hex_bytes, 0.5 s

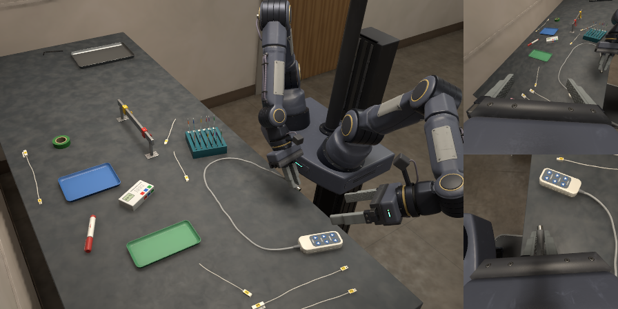R 229 904 1007, 36 83 -43, -74 -2 -67, 15. L 270 668 665, -81 50 31, 48 27 83, 110. Base. Camera 990, 2 62 78, 100 -3 0

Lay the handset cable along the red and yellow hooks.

A568833859096C93E3FF7800800800800800800000800800800
